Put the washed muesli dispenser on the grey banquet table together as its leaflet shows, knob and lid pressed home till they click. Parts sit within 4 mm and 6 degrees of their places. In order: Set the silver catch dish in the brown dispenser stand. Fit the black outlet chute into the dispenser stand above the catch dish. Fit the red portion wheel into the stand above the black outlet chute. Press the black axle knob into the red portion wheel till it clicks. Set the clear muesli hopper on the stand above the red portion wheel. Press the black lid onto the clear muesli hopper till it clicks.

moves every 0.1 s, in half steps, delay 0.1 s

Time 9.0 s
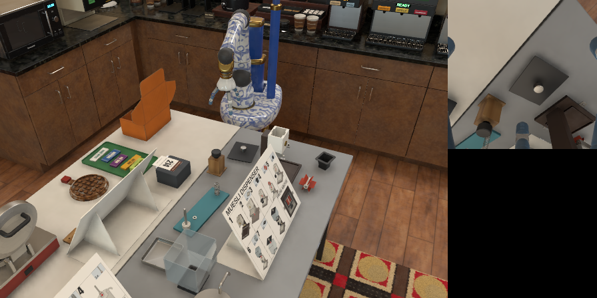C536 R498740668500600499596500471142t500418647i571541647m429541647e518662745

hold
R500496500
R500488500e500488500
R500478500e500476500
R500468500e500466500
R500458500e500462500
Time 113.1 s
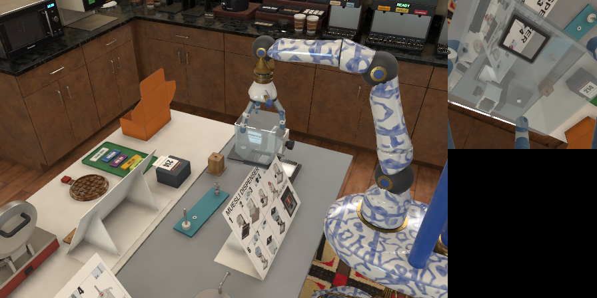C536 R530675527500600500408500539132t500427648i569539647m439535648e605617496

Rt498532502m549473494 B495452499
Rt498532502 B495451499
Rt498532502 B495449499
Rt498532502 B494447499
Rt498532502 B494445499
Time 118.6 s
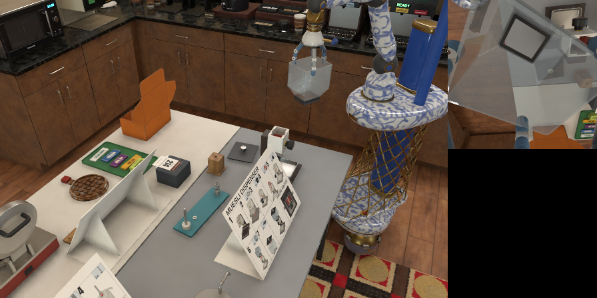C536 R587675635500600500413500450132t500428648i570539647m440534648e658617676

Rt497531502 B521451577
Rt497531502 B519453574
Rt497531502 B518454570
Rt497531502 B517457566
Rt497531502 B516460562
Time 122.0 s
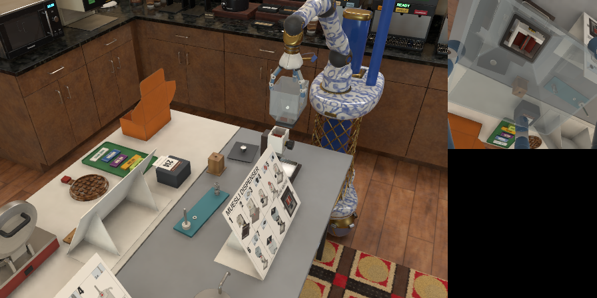C536 R558686604500600501455501411132t500428648i569540647m439534648e601630671

R472540495t497530502
R486536499t497530502
R496524499t497530502m552471492
R500510500t497530502
Rt497530502
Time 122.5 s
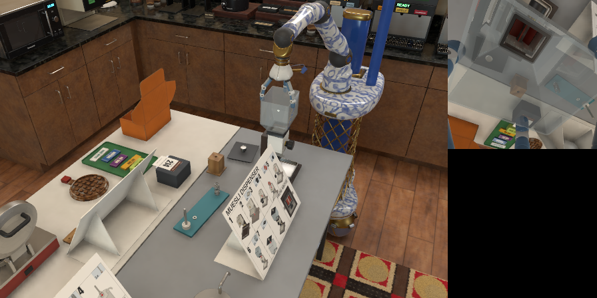C536 R553695603500600501455501411132t500428648i570539646m440534648e598632669

Rt497530502
Rt497530502
Rt497530502
Rt497530502
R502500500t497530502
R505504503t497530502
R505506503t497530502i462484505
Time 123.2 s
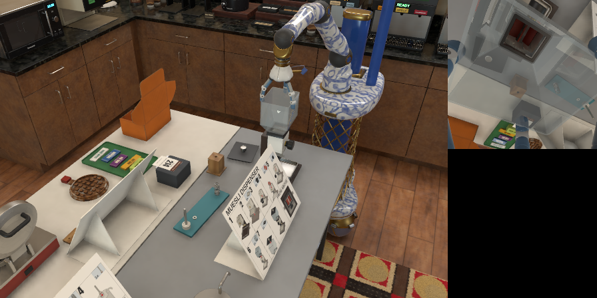C536 R553696603499600501455501411132t500428648i570539646m440534648e598632670

R501508502t497530502
R500510500t497530502
R500510500t497530502
R502508500t497530502
R500508500t497530502
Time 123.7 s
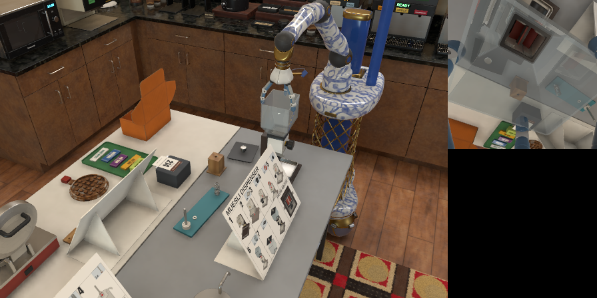C536 R553699603499600501455501411132t500428648i570540646m440534648e598631670

R500508500t497530502
R500508502t497530502
R500506502t497530502
R500498500t497530502m553471492
R498498500500500500500t497530502
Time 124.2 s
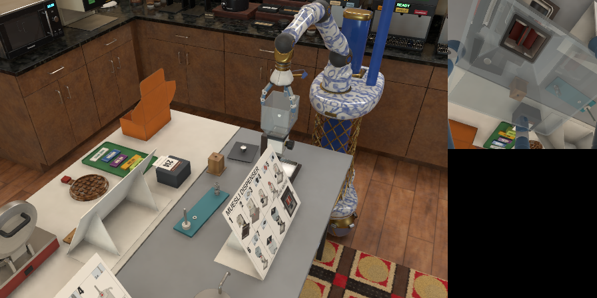C536 R554701603499600501455500411132t500428648i570540646m440534648e598631670

Rt497530502m552472493
Rt497530502
Rt497529502
Rt497529502m552471492
R500500500t498525503i468486506m545475496
R500502500t499510502i487494504m519489502
Rt500499500i500500501m500501500
Rt500499500i501501500m499501500
R500500500t500499500i501501500m499501500
R500494500t500499500i500501500m499501500
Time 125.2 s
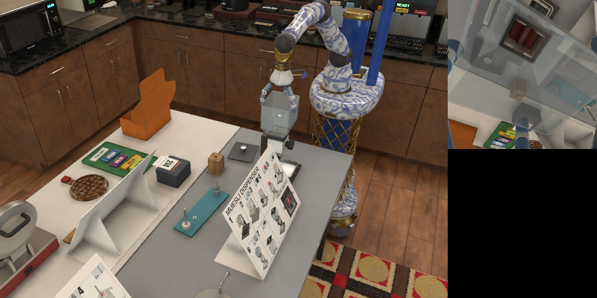C536 R553701603499600500455500411137t500426648i573541646m438536648e598631670

R500486500t500496501i502502499m496502501
R500474500t500489497i507505495m488507497
R500466500t500488496i507505495
R500466500t500492496i503503497
R500470500t500497498i499500501m497502498
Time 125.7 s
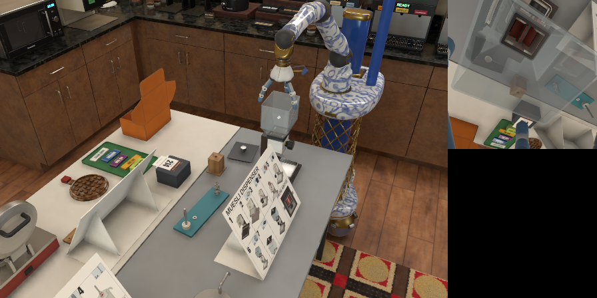C536 R553694603499600500455500411142t500414645i579545642m427542646e599631670

R500480500i496498503
Ri497498502
hold
hold
R500486510500498500500t500503501i498499501m501499501
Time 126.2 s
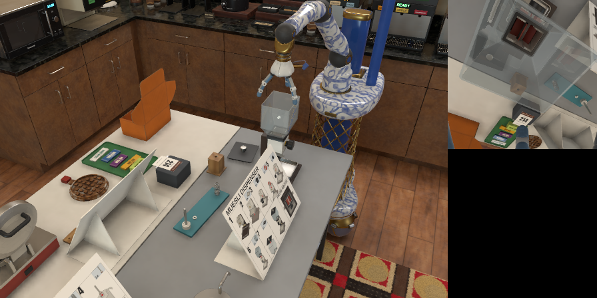C536 R554691603499600501455500411142t500413644i575544644m425543644e599631670

R498474524500494500500t500508503i494496503m506497503
R494476548498488500500t500512503i490494503m510494503
R491488572497484497500t500510502m510494502
R485498589495478495500t500507500i491495501m510494500
R480508598493474494500i490494500m509495500
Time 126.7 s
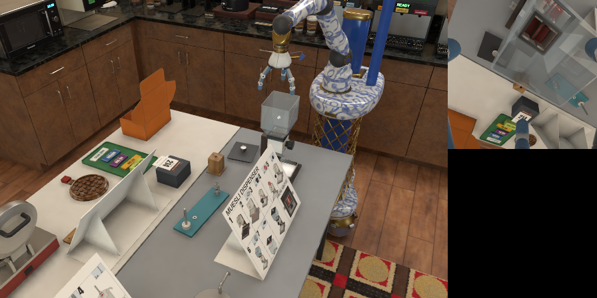C536 R552687616500600498465499406135t500425647i566538647m435537647e602626678

R476522597491470494500t500505500i490494500m509495500
R472538590489468495500t500508500i490495500m510495500
R465558574491466496500t500509500i490495500m509495500
R463572559492466498500t500508500i490494500m509495500
R462584538494466501500t500508500i490494500m510494500
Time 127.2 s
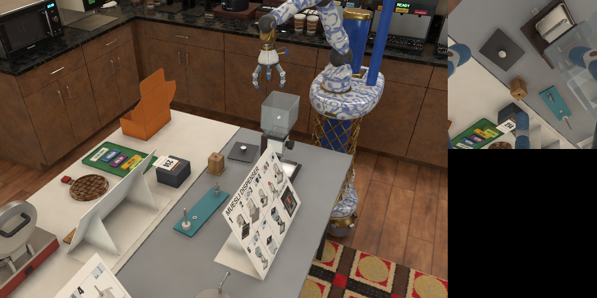C536 R544698640506599490495491401106t500435647i551530647m449530647e604621693

R464592522498464501500t500508500i490494500m510494500
R463596509501464504500t500508500i490494500m510494500
R463598499502466509500t500509500i490494500m510494500
R465598493504468509500t500509500i490494500m510494500
R465598490506470510500t500509500i495497500m505497500
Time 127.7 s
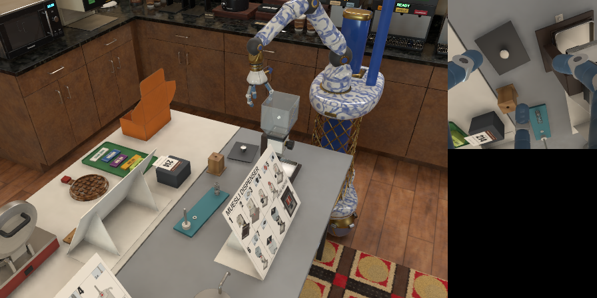C536 R533727644506600493531491405072t500449647i535520647m465520647e588631692

R466598486508474510500t500510500i495497500m505497500e448552477
R468596486508478510500t500512500e451554474
R470590489506484508500t500503500i494497499m506497499
R474580489505490505500t500512497i483490494m517490494
R479564493t500504500i501500500m500500499
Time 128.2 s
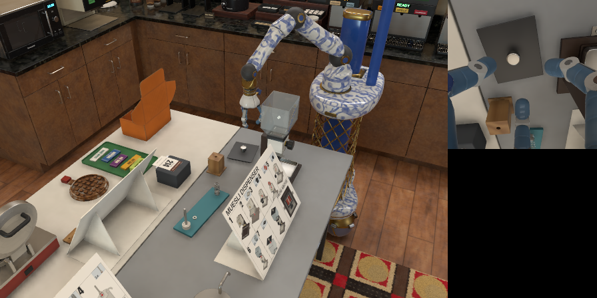C536 R525751641502600499548498412055t500460647i529517646m471517647e576643687

R484548496501500504500i504503501m496502501
R490526498
Ri504503501
hold
Ri501500500
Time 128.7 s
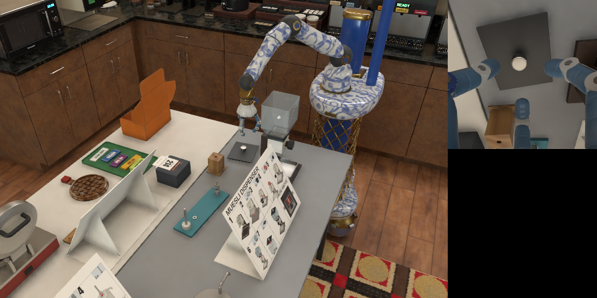C536 R522759640500600500549500413054t500465647i530518647m470517647e572650683

R500502498t500503500i498498500m503499500
R495518495t500504499i496497499m504498499
R490536489t500513496i484491494m516491494
R483554484500502500500t500503500i497499500m502498500
R484568482t500509497i489494496m511493496
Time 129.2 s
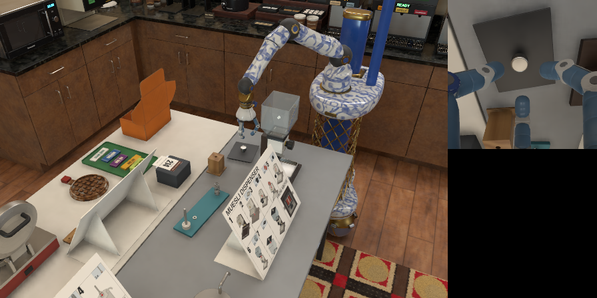C536 R520765639500600500549500413036t500473645i522513644m478513644e570654682

R487570486500502502500t500496502i505503503m494503503
R492566490500502502500
R497554497
R500540500m497502501
R502520500
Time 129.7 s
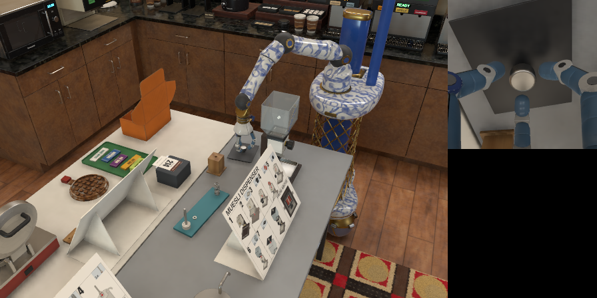C536 R517782636500600500547500412042t500470646i525515646m475514647e565668677

hold
R500500500
hold
Rt500503500i498499500m503499500
Rt500505500i496497500m504498500
Rm504498500
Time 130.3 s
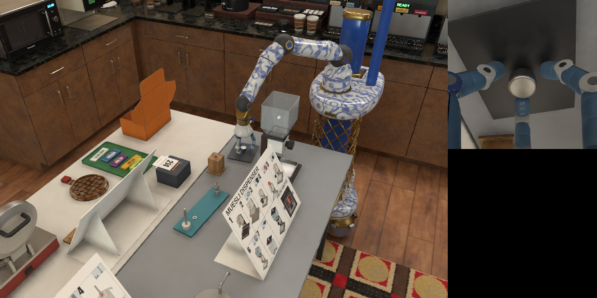C536 R518784636500600500547500412041t500471647i525514647m475514647e565669676

Rt500505500i496497500m504497500
Rt500505500i496498500m504497500
Rt500505500i496498500m504497500
Rt500505500i496498500m505498500
Rt500499500i499500500m505498500
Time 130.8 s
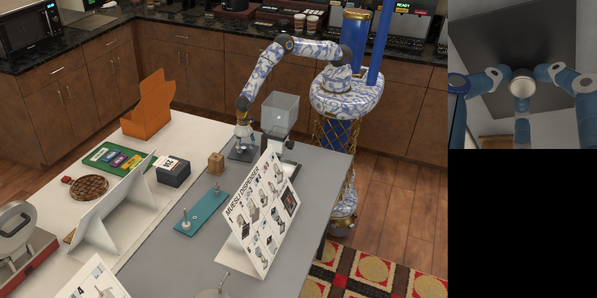C536 R518784636500600500547500412028t500478647i519511647m481511647e565669676

Rt500501499i498499499m501500499
Rt500512494i485491492m514492492
Rt500522489i475485484m524486484
Rt500522489i474484483m525485483
Ri475485484m524486484
Rt500520490
hold
Rm524485485
hold
R500496500
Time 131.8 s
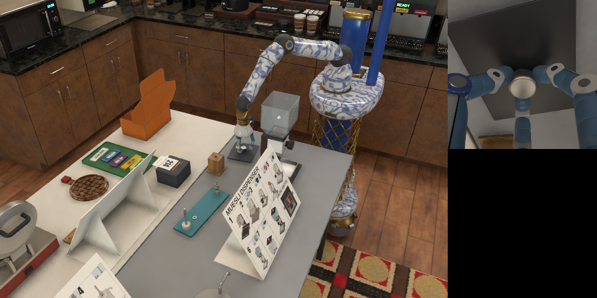C536 R518784636500600500547500412023t500481646i517511646m484510646e565669676

R500480500
R500462500
R500442500
R501426502t500521489i474483483m525484483
R501410504500502498500t500524487i471482479m528483479
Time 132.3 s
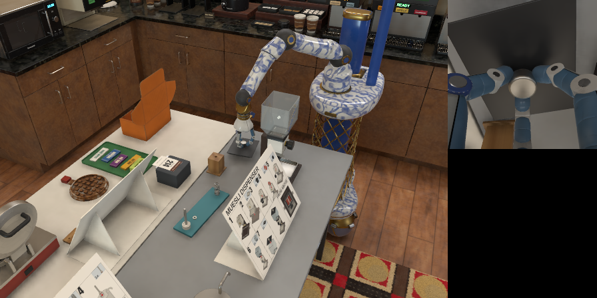C536 R518774636500600500547500412023t500481646i517511646m484510646e566664677

R500398508499504498500t500527485i468480476m531481476
R500394508499504498500t500528483i467480474m532480474
R500394508499504498500t500528484
R500394508
R502394509500504498500
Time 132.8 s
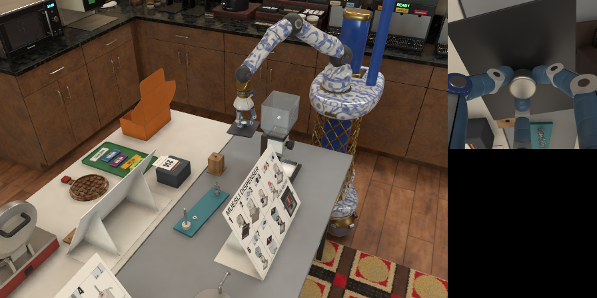C536 R518746638501600498544498410023t500481646i517510646m484509646e573648683

R504394509500504498500
R506394508500504498500
R509394506500504498500
R512394503500504498500
R516394500500504500500
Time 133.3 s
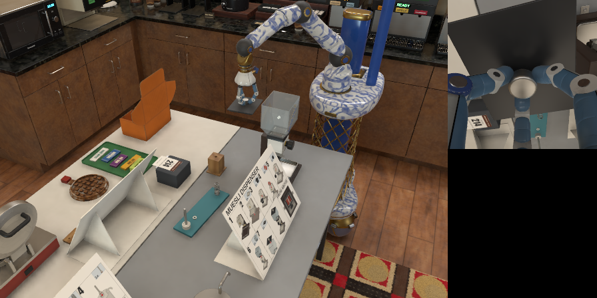C536 R520717640501600498541498409022t500481646i517510646m484509646e582637687

R521396497502504500500
R531400493
R541410485502502499500
R551428477502504500500
R557448471i468479475m532480475
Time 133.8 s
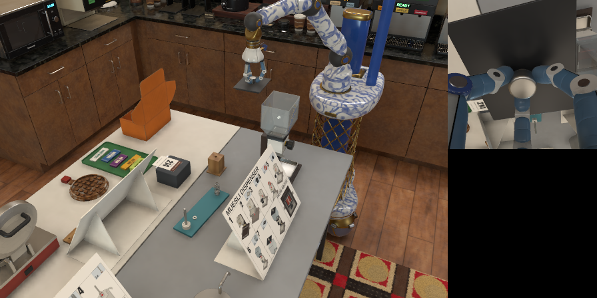C536 R529690638500600499538499407022t500481646i517510646m484509646e592629687

R562474464
R563496460
R556508466
R541512475
R522508487
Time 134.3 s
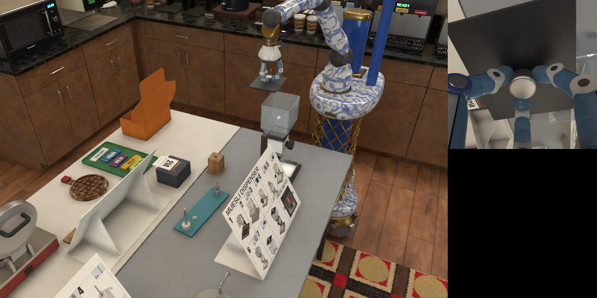C536 R545687628500600500537500407022t500481646i517510646m484509646e601623686

hold
R500498500
hold
R501498496
R505500481502500500500e487508493
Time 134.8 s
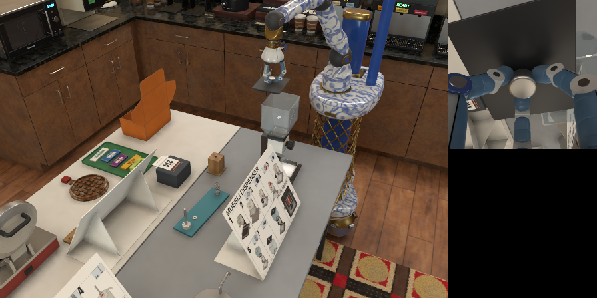C536 R546687627500600500537500407022t500481646i517510646m484509646e602623685

R512500460
R517500438502502499500
R525500424
R525502422502502500500
R523502430502502500500
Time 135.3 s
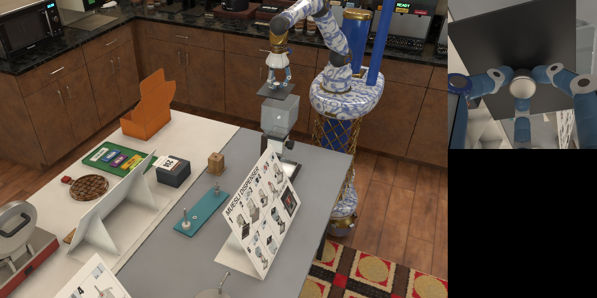C536 R551687610500600502536502407022t500481646i517510646m484509646e598629675

R517508448
R510514469
R503510486
hold
hold
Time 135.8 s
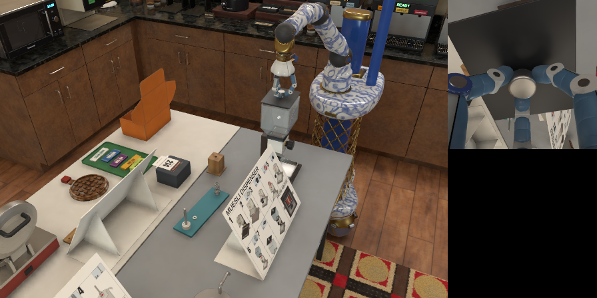C536 R554690602500600503535502406022t500481646i517510646m484509646e597633669

hold
R501500502500502500500
R501504502i468478475
R501506502
R500508502498500500500
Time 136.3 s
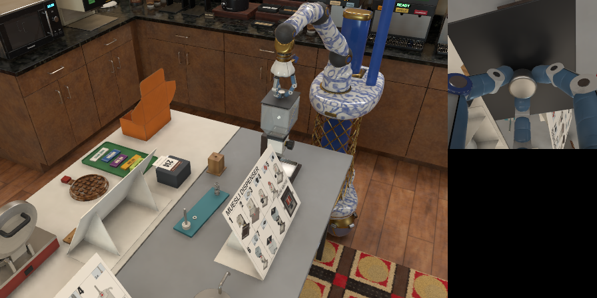C536 R554691602500600502535502406022t500481646i517510646m484509646e597633669

R500508500
R502508500
R502508500
R500502500
hold
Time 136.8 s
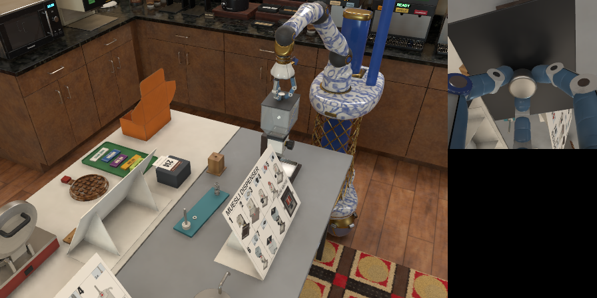C536 R554693602501600502534501406022t500481646i517510646m484509646e597633670

hold
R500504500m531479475
R500506500
R500508500
R500512500
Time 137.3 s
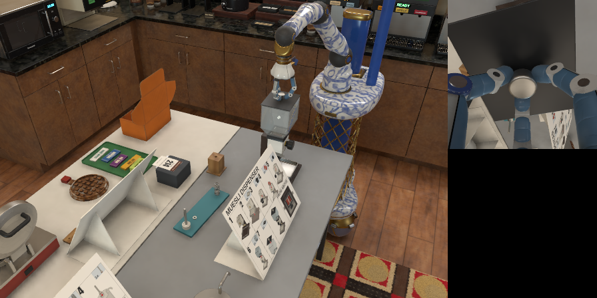C536 R554693602500600501535501406022t500481646i517510646m484509645e597633670

R500514500
R500518500
hold
Ri466481475m532481475
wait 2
R500512500t500515493i481489490m518489490
R500508500t500499500i500499500m500499500
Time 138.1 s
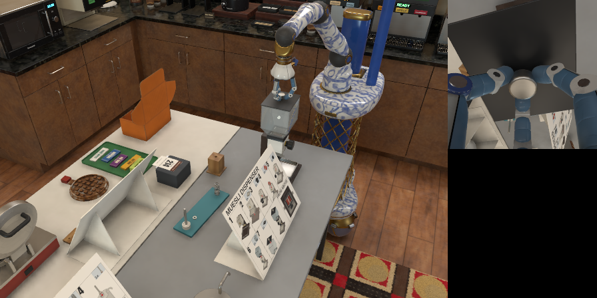C536 R554694602500600501535501406022t500481646i517510646m484510645e597632670

R500502500i501500500m499500500
R500498500t500498500i501500500m499500500
R500488500t500499500i501500500m499500500
R500476502t500498500i502501500m499501500
R501466504t500491500i508504500m492505500
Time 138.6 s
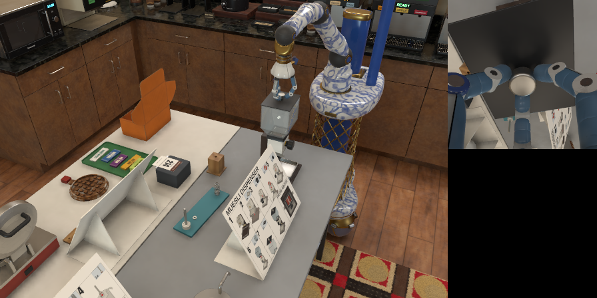C536 R554692602501600502535501406028t500478646i519511646m482511646e597633670

R506464508t500486500i512507500m487507500
R518474521t500487500i511507500m487507500
R528486536
R541492551i504502500
R547496559
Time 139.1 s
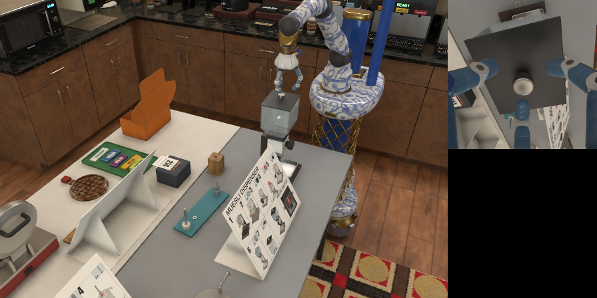C536 R559685608500600501534501406057t500463646i531519646m468518646e601628674

R547496561
R542496556
R535498543
R524498528
R511500515t500499500
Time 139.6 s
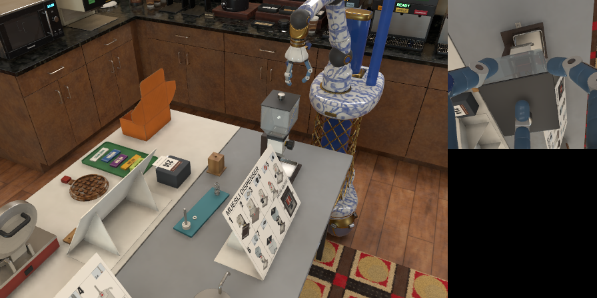C536 R571685623500600501534501406059t500463646i533519646m467519646e615617688

R503500505
hold
hold
hold
hold
